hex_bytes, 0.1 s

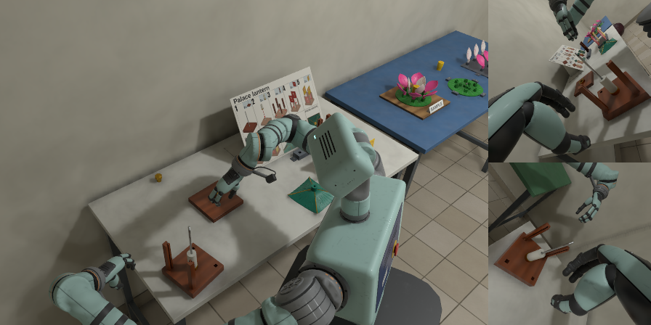R -41 920 894, -12 97 22, -83 3 -56, 30, tips 12 18 104, 18 61 105, 3 61 105. L -293 989 676, 14 94 31, -38 34 -86, 40, tips 13 -13 104, 18 -65 105, 4 -66 105. Base. Camera 1167, 1 66 75, 100 -2 0

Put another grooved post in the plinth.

7266F37E08128378A6A04800800800800800800800800800800800800800800800824800800800800800800800800800800800800
